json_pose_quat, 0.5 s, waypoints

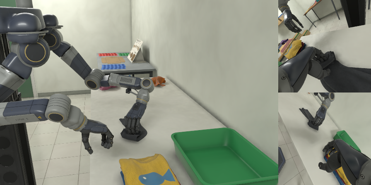R 280 -283 917, 8 5 -100, 85 53 9, 41, tips 15 19 124, 21 75 125, 4 75 125, -12 76 122, -27 78 110. L 455 -1 831, -1 -2 -100, 68 73 -2, 34, tips 15 -23 124, 21 -71 125, 4 -71 125, -13 -71 122, -28 -73 109. Base. Camera 300 -1071 1377, 17 94 -31, 98 -18 -1
{"right": {"position": [0.280, -0.283, 0.917], "rotation": [0.022, 0.485, 0.873, 0.041], "gripper": 0.041, "thumb": [0.015, 0.019, 0.124], "index": [0.021, 0.075, 0.125], "middle": [0.004, 0.075, 0.125], "ring": [-0.012, 0.076, 0.122], "little": [-0.027, 0.078, 0.110]}, "left": {"position": [0.455, -0.001, 0.831], "rotation": [0.004, -0.367, -0.930, 0.010], "gripper": 0.034, "thumb": [0.015, -0.023, 0.124], "index": [0.021, -0.071, 0.125], "middle": [0.004, -0.071, 0.125], "ring": [-0.013, -0.071, 0.122], "little": [-0.028, -0.073, 0.109]}, "base": [0.000, 0.000, 0.000]}

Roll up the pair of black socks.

{"right": {"gripper": 0.042, "ring": [-0.012, 0.075, 0.122], "little": [-0.027, 0.077, 0.110]}, "left": {"position": [0.456, 0.000, 0.836], "rotation": [-0.002, -0.367, -0.930, -0.005], "gripper": 0.049, "thumb": [0.015, -0.012, 0.124], "index": [0.021, -0.081, 0.125], "middle": [0.004, -0.081, 0.125], "ring": [-0.013, -0.081, 0.122], "little": [-0.027, -0.080, 0.109]}}
